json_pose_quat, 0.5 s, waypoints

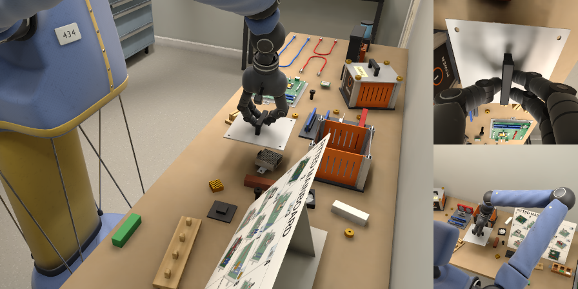R 634 87 142, -5 30 -95, -100 -3 5, 9, tips 0 -16 176, 15 16 178, -15 16 178. Base. Camera 837 -772 662, -30 76 -57, 93 37 1
{"arm": {"position": [0.634, 0.087, 0.142], "rotation": [0.088, -0.707, 0.691, 0.124], "gripper": 0.009, "thumb": [0.000, -0.016, 0.176], "index": [0.015, 0.016, 0.178], "middle": [-0.015, 0.016, 0.178]}, "base": [0.000, 0.000, 0.000]}

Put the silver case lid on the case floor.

{"arm": {"position": [0.787, 0.114, 0.176], "rotation": [0.091, -0.700, 0.697, 0.127], "gripper": 0.000, "thumb": [0.000, 0.003, 0.167], "index": [0.015, 0.002, 0.172], "middle": [-0.015, 0.000, 0.171]}}
